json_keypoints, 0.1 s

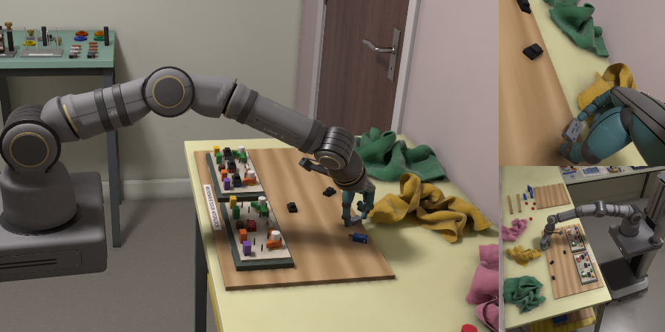R 679 -64 22, 0 0 -100, 89 46 0, 23, tips 13 14 104, 13 64 105, 5 36 62. Base. Camera 169 -1134 676, 23 88 -43, 97 -23 4
{"arm": {"points": [679.5, -64.0, 141.9, 660.1, -73.9, 22.0, 698.7, -54.0, 21.9], "thumb": [12.8, 14.2, 104.4], "index": [12.8, 64.5, 105.3], "middle": [5.0, 36.1, 61.9]}, "base": [0.0, 0.0, 0.000]}

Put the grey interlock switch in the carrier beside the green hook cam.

{"arm": {"points": [679.5, -64.0, 141.7, 663.2, -72.2, 21.7, 695.5, -55.7, 21.7], "thumb": [12.8, 19.2, 104.4], "index": [12.8, 59.3, 105.3], "middle": [5.0, 36.2, 61.5]}, "base": [-0.1, 0.1, 0.000]}
